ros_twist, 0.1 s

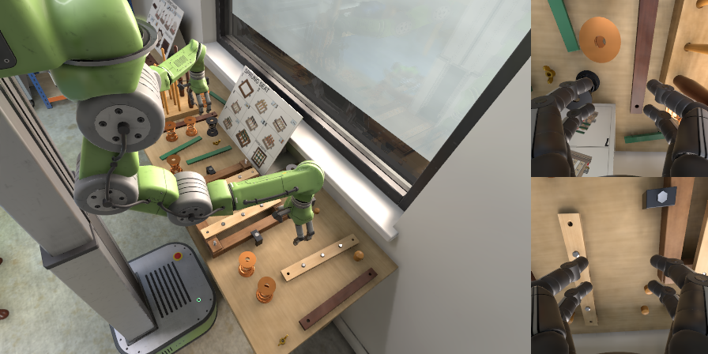R 452 -286 110, 0 -1 -100, 7 100 -1, 75, tips 19 -45 146, 18 46 147, -18 46 146, -18 -46 146. L 465 444 111, 0 0 -100, -1 100 0, 66, tips 18 41 147, 18 -41 147, -18 -41 147, -18 41 147. Base. Camera 46 -605 911, 42 51 -75, 83 -55 9

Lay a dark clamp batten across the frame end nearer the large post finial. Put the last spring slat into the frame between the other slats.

right_twist: {linear: {x: -0.003, y: -0.006, z: 0.000}, angular: {x: 0.00, y: 0.00, z: 0.00}}
right_gripper: {position: 0.076}
right_thumb: {thumb_x: 0.000, thumb_y: 0.000, thumb_z: 0.000}
right_index: {index_x: 0.000, index_y: 0.000, index_z: 0.000}
right_middle: {middle_x: 0.000, middle_y: 0.000, middle_z: 0.000}
right_ring: {ring_x: 0.000, ring_y: 0.000, ring_z: 0.000}
left_twist: {linear: {x: -0.003, y: -0.005, z: 0.005}, angular: {x: 0.00, y: 0.00, z: 0.00}}
left_gripper: {position: 0.066}
left_thumb: {thumb_x: 0.000, thumb_y: 0.000, thumb_z: 0.000}
left_index: {index_x: 0.000, index_y: 0.000, index_z: 0.000}
left_middle: {middle_x: 0.000, middle_y: 0.000, middle_z: 0.000}
left_ring: {ring_x: 0.000, ring_y: 0.000, ring_z: 0.000}
cmd_vel: {linear: {x: 0.030, y: 0.018}, angular: {z: 0.00}}
